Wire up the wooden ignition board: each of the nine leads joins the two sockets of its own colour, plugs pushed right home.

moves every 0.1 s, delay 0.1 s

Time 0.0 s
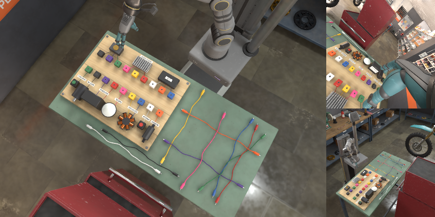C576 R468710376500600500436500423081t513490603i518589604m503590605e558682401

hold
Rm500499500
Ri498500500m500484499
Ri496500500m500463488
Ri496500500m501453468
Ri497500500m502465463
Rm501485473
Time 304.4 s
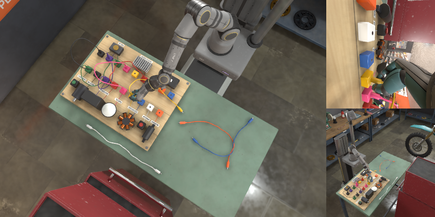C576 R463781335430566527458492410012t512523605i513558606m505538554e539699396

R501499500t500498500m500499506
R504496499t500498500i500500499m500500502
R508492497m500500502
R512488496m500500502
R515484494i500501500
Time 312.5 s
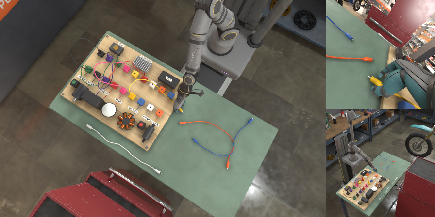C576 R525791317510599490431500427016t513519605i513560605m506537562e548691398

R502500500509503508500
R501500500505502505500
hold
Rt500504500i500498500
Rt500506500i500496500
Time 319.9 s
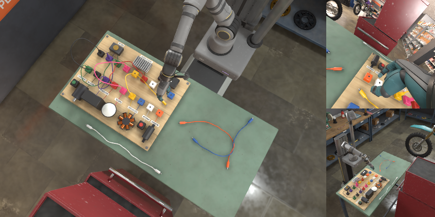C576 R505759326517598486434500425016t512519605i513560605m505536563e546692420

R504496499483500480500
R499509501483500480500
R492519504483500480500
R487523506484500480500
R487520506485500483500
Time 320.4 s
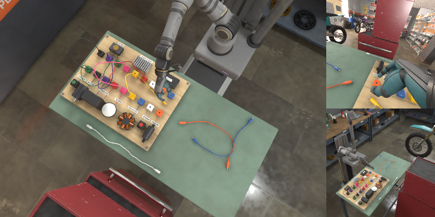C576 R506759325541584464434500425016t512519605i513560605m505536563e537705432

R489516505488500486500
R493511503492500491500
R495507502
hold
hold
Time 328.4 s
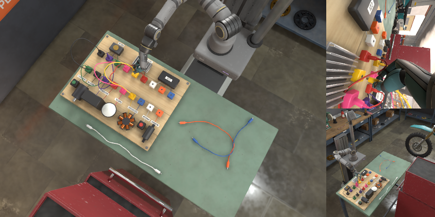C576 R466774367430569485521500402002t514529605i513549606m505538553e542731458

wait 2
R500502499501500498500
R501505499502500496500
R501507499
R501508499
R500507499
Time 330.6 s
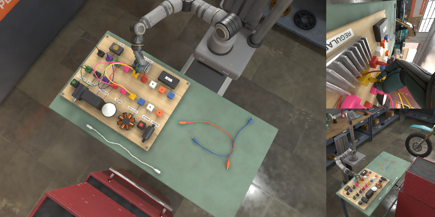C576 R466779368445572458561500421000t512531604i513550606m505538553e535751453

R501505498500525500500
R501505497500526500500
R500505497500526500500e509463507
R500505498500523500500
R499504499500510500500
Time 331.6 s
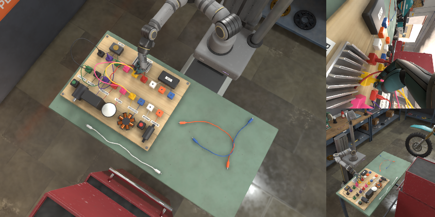C576 R466780367434572477532500405000t512531604i513550606m505538553e540740458

hold
hold
R498504501501492500500t504528486i506469483
R497505502501484500500t505530484i507467481
R496506502501478500500
R496506502501475500500t505530484
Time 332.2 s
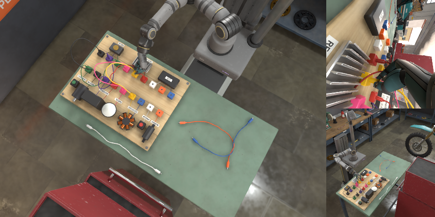C576 R466780368436572474538500408000t512531604i513550606m505538553e540744458

R496506502500474500500
R497506502500475500500
R497504501500482500500
R498502499
R499501498t503522490i505475488m500500502
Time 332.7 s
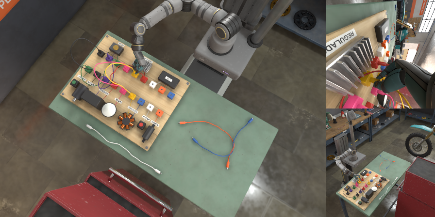C576 R466780368447572454565500424000t512532604i513550606m505538553e535751453

R499500498501498500500t501509497i502488495m500499504
R499499498t500493500i500504499m500498507
Rt500489500i500508499m500499507
Rt499489500i500509499
Ri499508499
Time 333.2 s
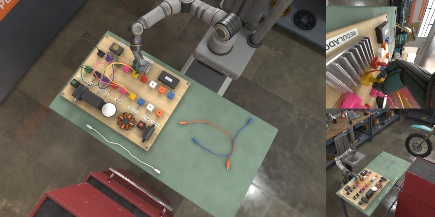C576 R466780368449572453568501427006t513526604i513553605m505536559e534751451

Rt500498500m500500502
R501499500t500499500i500505500m500500501
R503495502i500504501
R506491505
R509486507
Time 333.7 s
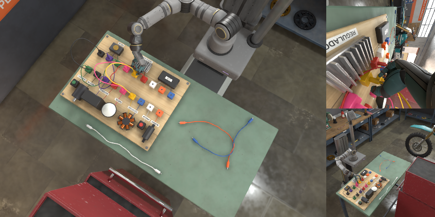C576 R466780368449572453569501427017t513520604i513562605m505536562e534751452

R511483510
R513480512i500500501e510496512
R514478513i500499500
R511482510
R507488506i500498500
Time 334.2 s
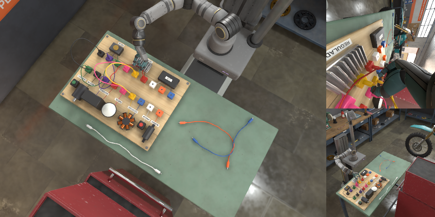C576 R470773372449572453568501427017t513519604i513562606m505536562e538749456

hold
Ri500498500
hold
R500500500
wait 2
R502496500
R503491502
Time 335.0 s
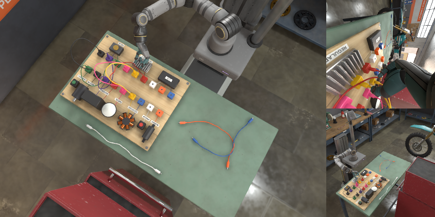C576 R472770374449572453569501427016t513519604i513560605m505536562e539748457

R506482504
R511475506501500499500
R521468503503500497500
R533465498506500494500
R546469488509500491500
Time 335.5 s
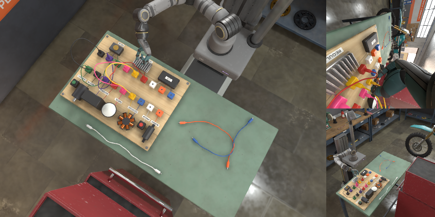C576 R475763375450573453568501427016t513519604i513560605m505536562e541744459

R556477478511500488500e505468500
R561486471513500486500e502470496
R564493467514499486500
R564497465514499486500
R565498464514499486500
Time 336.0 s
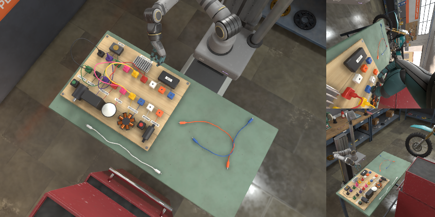C576 R496754367462585465568501427016t513519604i513560605m505536562e543732459

R564499463514500485500
R564499463513500485500
R564499463513500485500
R564499464513500486500
R564500464514500486500
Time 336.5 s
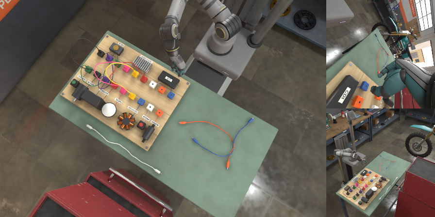C576 R522754353480596482569501427016t513519604i513560605m505536562e540719450

R564500464514500486500
R564500463514500485500
R564500463513500485500
R564500464513500485500
R564500464513500486500
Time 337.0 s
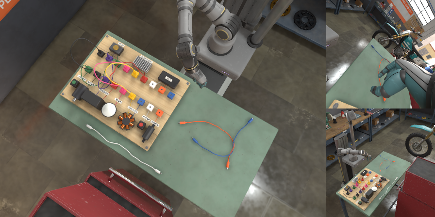C576 R548754339499600501569501427016t513519604i513560605m505536562e535709433

R564500464513500486500e494491441
R564500464514500486500e496495438
R564500464513500486500
R564501464513500486500
R564501464513500486500
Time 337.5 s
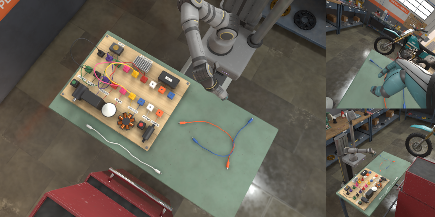C576 R573754324519596519569501428016t513519604i513560605m505536562e532705410

R564501464513500485500
R564503464514500485500
R564507465514500486500
R561515466513500486500
R556522469512501487500
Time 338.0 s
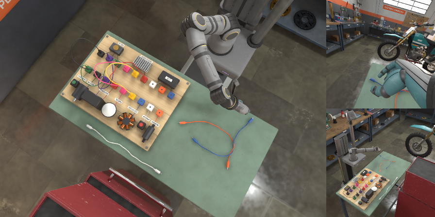C576 R599755310537586536569501428016t513519604i513560605m505536562e536708384

R544529475511501488500
R533532482509501490500
R520528488507500493500
R512520493504500495500
R506512496
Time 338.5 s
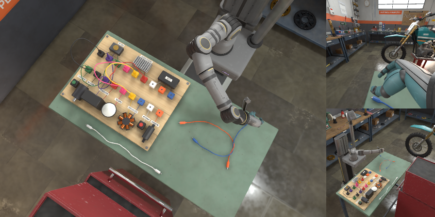C576 R617765300549573548569501428016t513519604i513560605m505536562e542720366

R503507499
hold
hold
R499500500
hold
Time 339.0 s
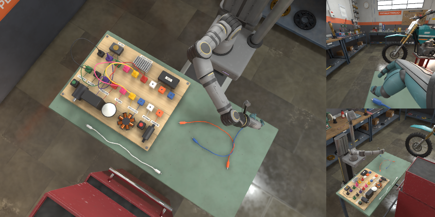C576 R619768299551571549569500428016t513519604i513560605m505536562e543723364

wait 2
R499513501500501500500e496510499
R498527501e495516498
R497542501500502500500
R497549501500502500500
R498547501
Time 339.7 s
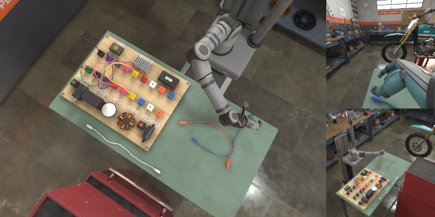C576 R618775299552571549568500427016t513519604i513560605m505536562e542727363

R499541501
R499529500
R499520500
R500511500
R500507501
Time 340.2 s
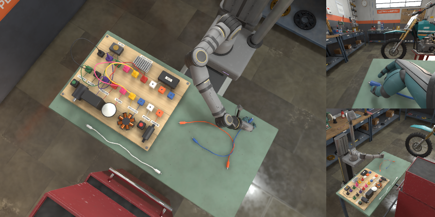C576 R618790299552570548568500426016t513519604i513560605m505536562e541734362

hold
hold
R499500500
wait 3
R499502501
R499504501t500502500i500497500
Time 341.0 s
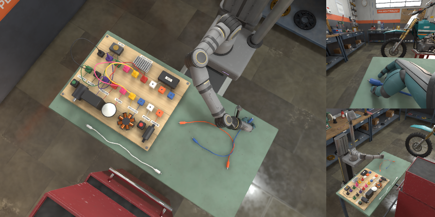C576 R618792299552571548567500426016t513519604i513560605m505536562e541735361

Rt500504500i500495500
R499502500i500495500
Rt500504500i500495500
Rt499504500i500494500
Ri500494499
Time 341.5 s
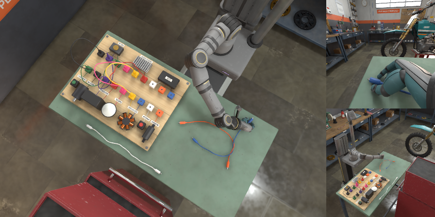C576 R618793299552571548567500426011t513523604i513556606m505536562e541736361

Rt499503500i500493499
Rt499504500i500494500
Rt499504500
Rt499503500
Rt500507498i501492497m500500499
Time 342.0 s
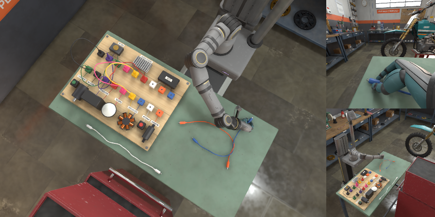C576 R618793299552571548567500426004t514526605i513549606m505536562e541736361

Rt501514495i503485494m500500497
Rt501520492i504480490
Rm500500497
Rt501521492i503480491m500500497
hold
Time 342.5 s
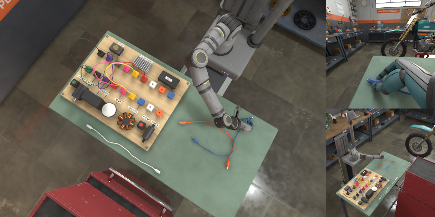C576 R618793299552571548567500426001t514527604i514547605m505536559e541736361

Ri504481491m500500497
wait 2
R500496501m500500498
R499491501
R499481500t500518494i503484493m500501498
R497471500499501501500t500512496i502490496
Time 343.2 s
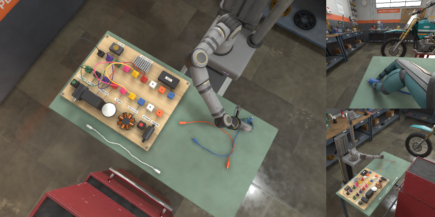C576 R618792299552571548567500426002t514527604i514546605m506537554e541735361

R495459499496504504500t500510497i501492497
R491448499493507508500i501491497
R487438497490509511500m500500499
R483433497489511514500t501511497i502489496
R481430497488512515500t501513496i502487495e509440536
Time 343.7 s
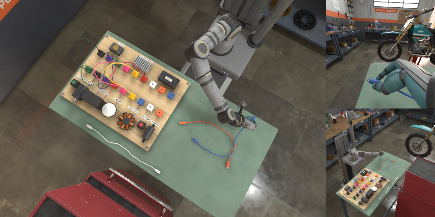C576 R615776299550577540563500422003t513528604i513548606m506538553e540722367

R480429497488512516500t502515495i503485494
R480428496489512516500t502517494i503483493
R480428495490512517500t502518493i503481492
R480428495490513518500t503520492i502479490
R481428495491513518500
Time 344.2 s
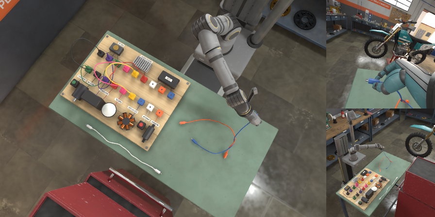C576 R607749296536591520549500413002t513528604i516547606m506538552e547699381

R481428496491513518500
R481428495492512518500t504520492
R480429495493512519500
R478429495493512519500
R473432495494513519500
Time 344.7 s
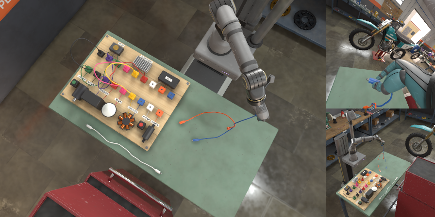C576 R599721294514599505533500406002t514528604i514547606m506538552e562686390

R470438496495512518500
R475456497496509514500
hold
R493490500
R497497500500501501500
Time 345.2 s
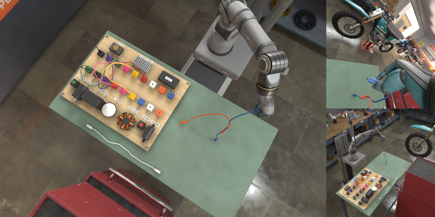C576 R589699292493600498520500402002t514528604i513547606m506538552e570684388

hold
hold
hold
hold
hold
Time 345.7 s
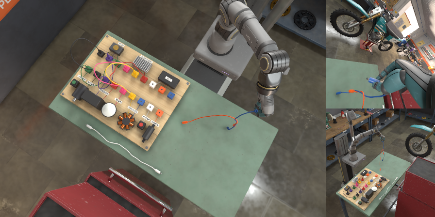C576 R588699292492600499519500402002t514528604i513547606m506538552e570684388

hold
hold
hold
hold
hold
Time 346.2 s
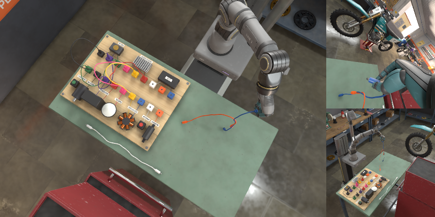C576 R588699292492600499519500402002t514528604i513547606m506538552e570684388

hold
hold
hold
hold
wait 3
R498500500499493505500
